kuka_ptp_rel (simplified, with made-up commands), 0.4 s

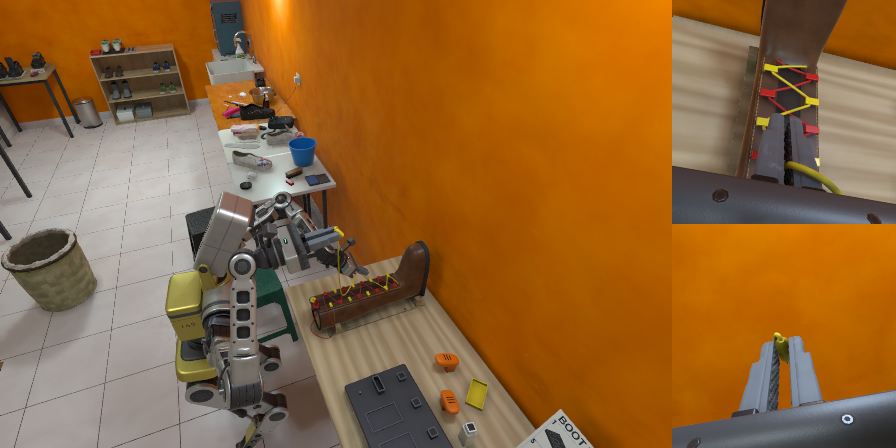R joints 151 60 -75 93 -104 73 33, 380 -316 750, 99 8 12, 9 -100 0, 11. L joints 111 22 -112 98 -124 64 94, 590 55 217, 77 -2 -64, 4 -100 8, 3. Torso joints 331. Base. Camera 240 -953 1286, 18 77 -61, 97 -24 -1

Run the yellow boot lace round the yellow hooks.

R: PTP_REL {A1 0.06, A2 0.01, A3 0.10, A4 -0.10, A5 0.08, A6 0.13, A7 -0.12}
R: GRIP(0.0)
L: PTP_REL {A1 -0.01, A2 -0.06, A3 0.00, A4 -0.05, A5 0.01, A6 0.01, A7 -0.01}
L: GRIP(6.1)
